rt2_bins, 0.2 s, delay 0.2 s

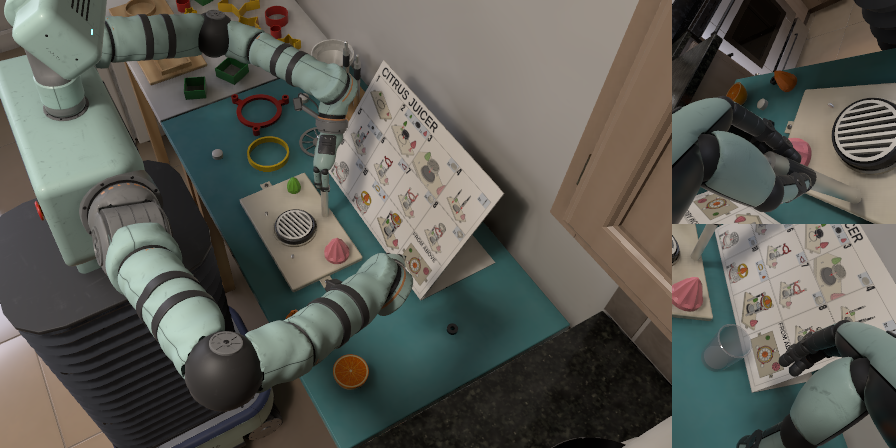R 393 -397 992, 0 1 -100, 76 65 0, 65, tips 12 0 104, 17 78 106, 4 78 105. L 434 -80 932, 0 0 -100, 59 81 1, 8, tips 14 -29 104, 17 -50 105, 3 -49 105. Base. Camera 33 -878 1999, 28 52 -81, 88 -48 -1

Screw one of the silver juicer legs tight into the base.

0 128 128 128 128 128 128 49 128 128 128 128 128 128 128 128 128 128 127 128 127 129 83 255 129 136 130 128 123 130 128 125 129 128 128 128
